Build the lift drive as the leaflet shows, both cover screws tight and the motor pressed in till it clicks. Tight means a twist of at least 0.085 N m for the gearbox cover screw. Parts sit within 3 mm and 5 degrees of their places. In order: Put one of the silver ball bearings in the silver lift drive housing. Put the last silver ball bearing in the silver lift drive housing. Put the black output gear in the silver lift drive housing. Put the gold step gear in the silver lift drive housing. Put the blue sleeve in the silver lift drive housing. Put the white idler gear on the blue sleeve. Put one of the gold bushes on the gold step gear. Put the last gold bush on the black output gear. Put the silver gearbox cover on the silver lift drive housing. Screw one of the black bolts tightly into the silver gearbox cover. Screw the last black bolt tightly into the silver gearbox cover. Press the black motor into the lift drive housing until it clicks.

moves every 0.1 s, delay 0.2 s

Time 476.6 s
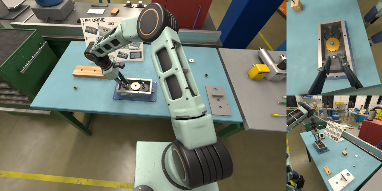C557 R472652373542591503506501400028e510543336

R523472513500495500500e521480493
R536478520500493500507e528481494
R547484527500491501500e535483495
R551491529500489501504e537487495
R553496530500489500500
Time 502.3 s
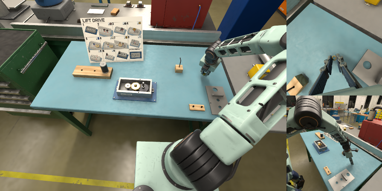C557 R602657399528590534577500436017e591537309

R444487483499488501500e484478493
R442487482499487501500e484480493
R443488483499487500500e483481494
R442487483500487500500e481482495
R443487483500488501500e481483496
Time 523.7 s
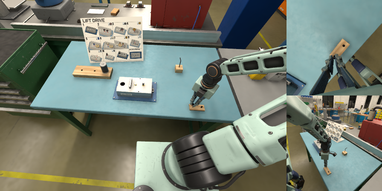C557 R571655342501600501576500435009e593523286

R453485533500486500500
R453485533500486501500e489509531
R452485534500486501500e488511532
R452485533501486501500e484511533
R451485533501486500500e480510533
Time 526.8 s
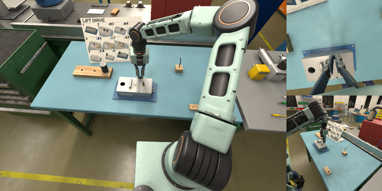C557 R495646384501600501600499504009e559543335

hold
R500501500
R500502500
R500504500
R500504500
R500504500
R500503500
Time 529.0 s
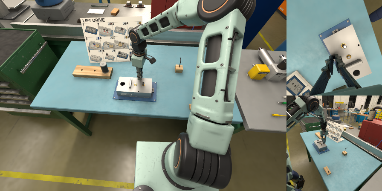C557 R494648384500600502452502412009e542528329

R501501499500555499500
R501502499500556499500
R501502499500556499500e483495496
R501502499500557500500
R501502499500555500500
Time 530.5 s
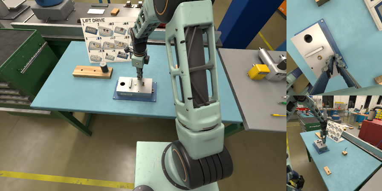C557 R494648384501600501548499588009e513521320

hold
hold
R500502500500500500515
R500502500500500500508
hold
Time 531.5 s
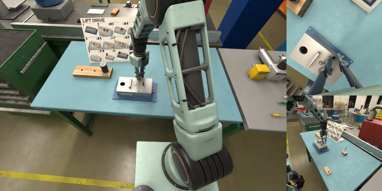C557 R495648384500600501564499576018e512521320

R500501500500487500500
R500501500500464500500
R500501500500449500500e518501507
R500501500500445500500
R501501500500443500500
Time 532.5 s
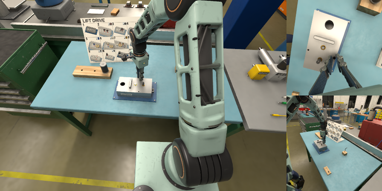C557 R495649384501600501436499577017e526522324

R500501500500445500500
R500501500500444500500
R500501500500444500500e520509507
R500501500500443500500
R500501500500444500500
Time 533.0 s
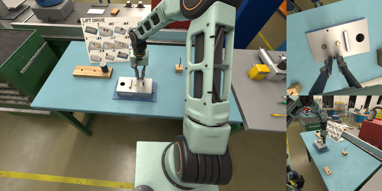C557 R495649384501600502401501483017e535525328

R500501500500444499500
R500501500500445499500
R501501500499445500500e519512507
R501500500499444500500
R501500500500444500500
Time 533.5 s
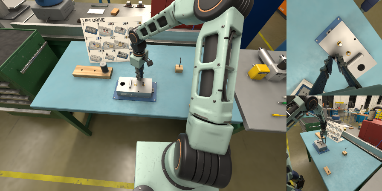C557 R495649384501600501465502406017e545531331

R499500500500444500500e517513506
R499500500500445500500
R500500501500445500500
R500500500500444500500
R500500500500445500500e514515504
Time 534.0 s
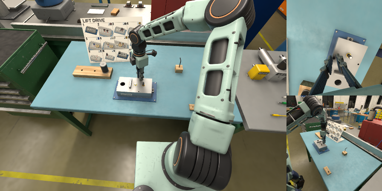C557 R495649384501600501564500423017e553538334

R500501500500445500500
R500501500500457500500
R500500500500479500500
hold
hold
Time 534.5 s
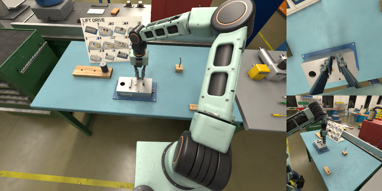C557 R495649384501600501600499503017e558543336

R500500500500501500483
hold
hold
R501500500500500500500
hold
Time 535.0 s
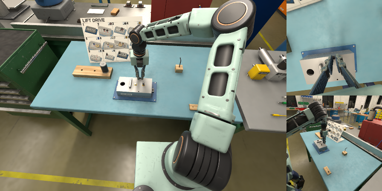C557 R494649384501600501600499504009e558543336

hold
R501500500500513500500
R501500500500535500500e495493498
R501500500500551500500
R501500500500555500500
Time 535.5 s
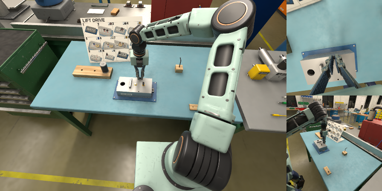C557 R494649384500600501599500490009e557542335

R501500500500557500500
R501500500500557499500e486487495
R501500500500556499500
R501500500500556500500
R501500499500557500500
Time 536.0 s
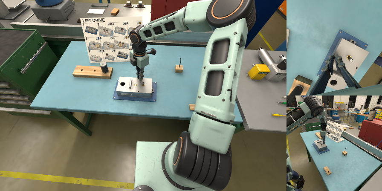C557 R494649384501600502543501410009e550535333

R501500499499556500500
R501500499499556500500e484490495
R501500499500557499500
R501500499500556499500
R501500499500557499500e483492495
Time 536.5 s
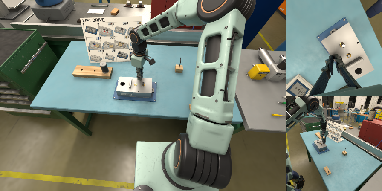C557 R494649384500600501443501418009e541528329

R501500499500557500500
R501501499500556500500
R501501499500557500500
R501501499500557499500
R501501499500556499500
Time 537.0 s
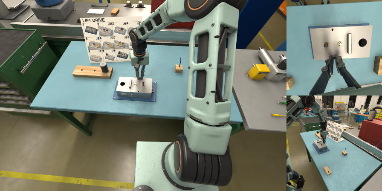C557 R494649384500600501400500508009e532524326

R501501499500556500500
R501501499500556500500e485497495
R501501499500557500500
R501501499500557500500
R500501499500556500500
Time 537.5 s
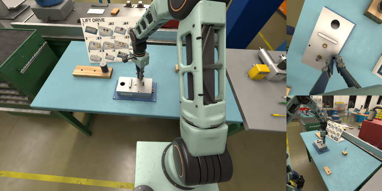C557 R494649384500600501458499591009e522522323

R500501499500556500500
R500501500500556500500
R500501500500544500500
R500501500500521499500
Re500500501
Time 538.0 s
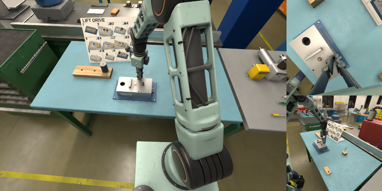C557 R494648384500600501555499583009e513521320

hold
R500501500500500500500
hold
R500501500500500500515
R500501500500500500508
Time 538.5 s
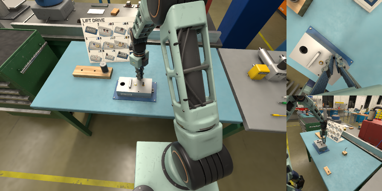C557 R494649384501600501564499577009e513521320

hold
hold
R500502499500487500500
R500502499500465500500
R500502499500449500500
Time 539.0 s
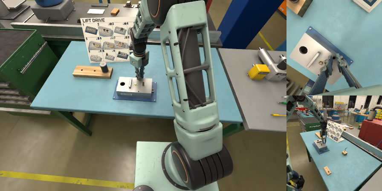C557 R495649384501600501563499578017e513521321

R501502500500444500500
R501502501500444500500
R501502500500444500500
R501502500500443500500e520504507
R501502500500444500500
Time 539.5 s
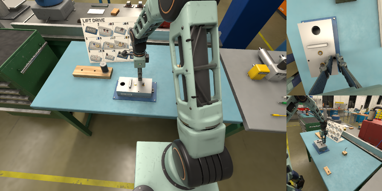C557 R494649384500600501473499596017e522521323

R501502501500445500500
R501501501500444500500
R500501501500445500500e520507508
R500501500499444500500
R500501500500444500500
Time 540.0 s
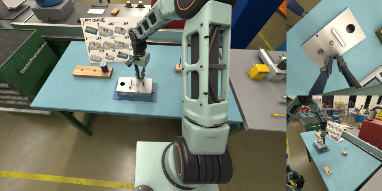C557 R495649384501600501403500525017e532524326

R500501500500443500500
R500501499500445500500
R500501500500444500500
R500501500500444500500e519513507
R500501500500443500500
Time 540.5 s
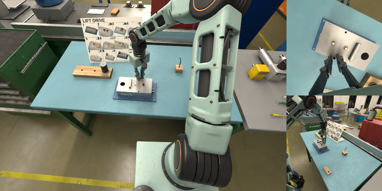C557 R495649384501600501430501429017e541528329

R501501501500443500500
R500501501500444500500
R500501500500445500500
R500501500500444500500e517515506
R500501500500444500500
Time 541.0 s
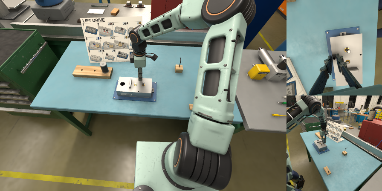C557 R494649384501600501527501404017e550535333

R500501500500444500500
R500501500500444500500
R500501500500444500500e513516505
R500501500500456500500
R500501500500479500500
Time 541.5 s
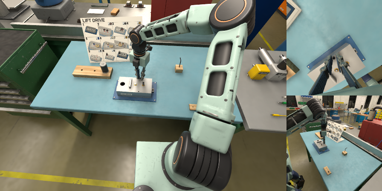C557 R495649384501600501597500475017e558543335

R500501500500494500500
hold
R500501500500501500483
hold
hold
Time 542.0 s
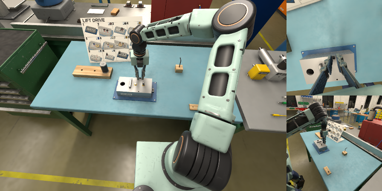C557 R495649384501600501600499505017e559544336

hold
R501500500
hold
R501500500500512500500
R501500500500535500500
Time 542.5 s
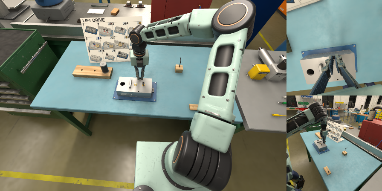C557 R494649384500600501600500504009e559544336

R501500500500550499500e489488497
R501500500500555499500
R501500500500557500500
R501500500500557500500
R501500500500556500500e486487495
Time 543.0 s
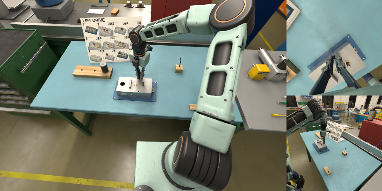C557 R494649384500600501576501435009e553538334

R501500500500556500500
R501500500500557500500
R501501499499556499500
R501501499499556499500e484490495
R501501499500556499500
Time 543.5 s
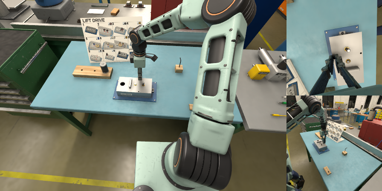C557 R494649384500600501482501402009e545531331

R501501499500556500500
R501501499500557500500
R501501499500557499500e482492495
R501501499500557499500
R501501499500556500500
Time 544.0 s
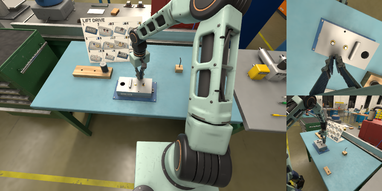C557 R494649384500600502406501467009e536526328

R501501499500556500500
R501501499500556500500
R501501499500557500500
R501501499500556499500e483498495
R501501499499557499500
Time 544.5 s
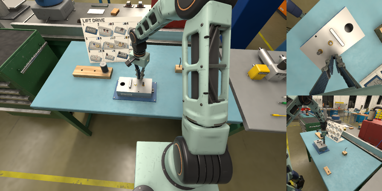C557 R494649384500600501424499565009e526522324

R501502500500556500500
R501502499500556500500
R500502499500555499500
R500502500500556499500
R500502500500543499500
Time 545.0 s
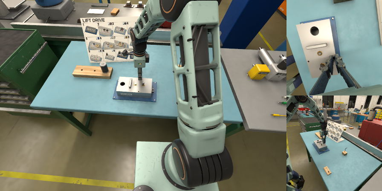C557 R494649384500600501519499598009e517521322

R501502500500521500500
hold
hold
R500502500500499500514
R500502500500499500508
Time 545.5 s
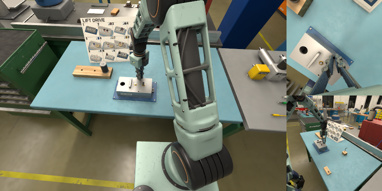C557 R494648384500600501564499577009e513521320

hold
R500502499
R500502499500496500500
R500502499500476499500e509500504
R500502499500455499500
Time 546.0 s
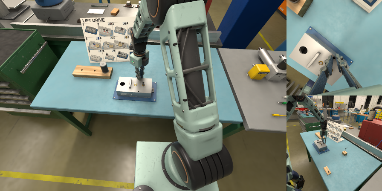C557 R495648384500600501564499577016e513521320

R500502500499446500500
R501502499499443500500
R501502500500443500500
R500502500500443500500
R500502500500444500500
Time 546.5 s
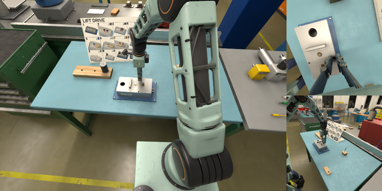C557 R495649384501600501483499599017e521522323

R500502500500444500500e521505507
R500502499500444500500
R500502500499444500500
R499502499499444500500
R499502499500444500500
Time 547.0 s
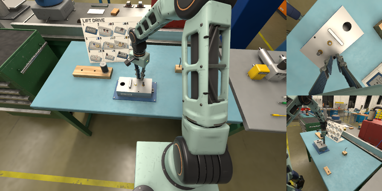C557 R495649384501600501406500535017e531524326

R500502499500444500500
R501502500500445500500e519510507
R501502500500444500500
R501501500500444499500
R501501500500443499500e518513507
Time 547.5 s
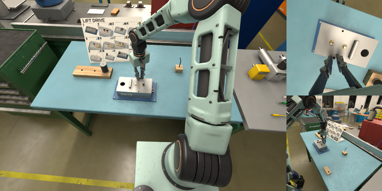C557 R494649384500600501422501437017e541528329

R500501501500444500500
R501501500500444500500
R501501500500444500500
R500501500500444500500
R500501501500444500500e515515507
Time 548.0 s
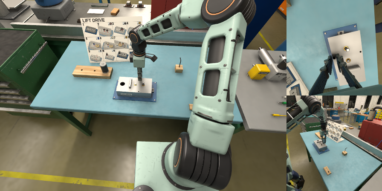C557 R494649384501600501517501401017e550534332

R500501501500444500500
R500501501500445500500
R500501500500444500500
R500501499500447500500e512515504
R500501500500467500500
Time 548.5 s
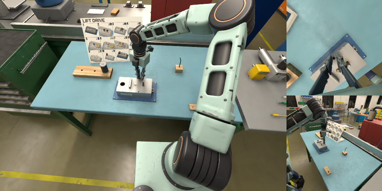C557 R495649384501600501594500465017e557542335

R500501500500488500500
hold
R500501500500501500483
hold
hold
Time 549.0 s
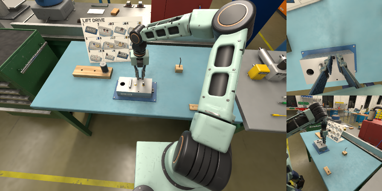C557 R495649384501600501600499505017e559544336

R501500500
R501500500500504500500
R501500500500523500500
R501500500500544500500e491489497
R501500500500554499500
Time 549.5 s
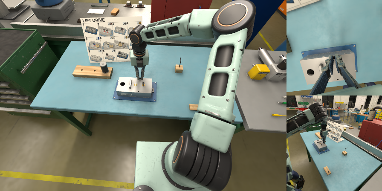C557 R494649384500600501600500498009e558543336

R501500500500557499500
R501500500500557500500e487487496
R501500500500557500500
R501500500500558500500
R501500500500557499500
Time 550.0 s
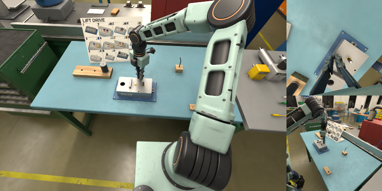C557 R494649384500600501553501415009e552536333

R501501500500556499500e484489495
R501501499500557500500
R501501499500556500500
R501501499500557500500
R501501499500556499500
